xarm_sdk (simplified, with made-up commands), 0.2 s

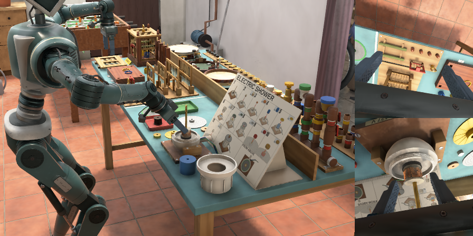R 455 -376 107, 64 -2 -77, 4 100 1, 58. L 360 294 253, 0 0 -100, 0 100 0, 110. Base. Camera -124 -1718 791, 35 84 -41, 92 -39 0
right.set_servo_cartesian([455.1, -375.7, 107.1, 179.5, 39.8, 177.6])
right.set_gripper_position(446)
left.set_servo_cartesian([360.0, 293.6, 253.2, -180.0, 0.0, -179.9])
left.set_gripper_position(850)
base.move(0.0, 0.0, 0.0)

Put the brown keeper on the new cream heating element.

right.set_servo_cartesian([440.3, -366.5, 122.1, 179.5, 39.8, 171.6])
left.set_servo_cartesian([359.9, 293.4, 253.3, -180.0, 0.1, -179.9])
base.move(-0.1, 0.0, 0.0)
